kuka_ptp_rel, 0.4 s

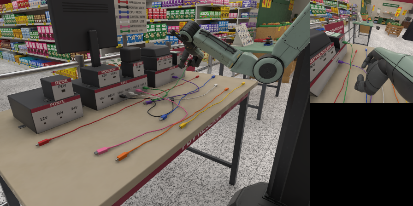R joints 79 23 96 -46 -101 100, 33 -607 129, -7 -46 -89, -99 12 2, 14, tips 22 33 129, 23 80 130, 8 52 89, -14 49 79. Torso joints 653. Base. Camera 968 -15 365, -70 -61 -37, -65 76 -3

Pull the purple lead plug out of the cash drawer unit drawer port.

PTP_REL {A1 -0.10, A2 0.02, A3 -0.06, A4 -0.08, A5 -0.02, A6 0.07}
GRIP(13.8)
SET_base({forward -52.7, left 0.1, turn_left -0.19})
